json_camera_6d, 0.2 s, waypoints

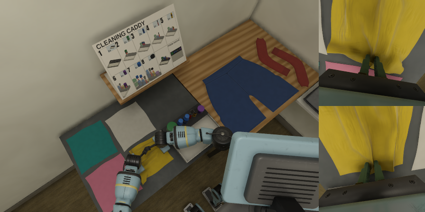R 11 259 1193, 1 40 92, -62 -72 31, 14. L -131 364 1147, 0 40 92, 62 72 -31, 14. Base. Camera 1210, 0 -40 -92
{"right": {"position": [0.011, 0.259, 1.193], "rotation": [-0.784, 0.572, -0.242, -0.621, -0.718, 0.315], "gripper": 0.014}, "left": {"position": [-0.131, 0.364, 1.147], "rotation": [0.788, -0.565, 0.244, 0.615, 0.724, -0.312], "gripper": 0.014}, "base": [0.000, 0.000, 0.000]}

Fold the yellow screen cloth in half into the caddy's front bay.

{"right": {"position": [0.011, 0.260, 1.196], "rotation": [-0.784, 0.572, -0.243, -0.621, -0.718, 0.313], "gripper": 0.013}, "left": {"position": [-0.131, 0.366, 1.150], "rotation": [0.788, -0.566, 0.242, 0.616, 0.721, -0.317], "gripper": 0.014}, "base": [0.000, 0.000, 0.000]}
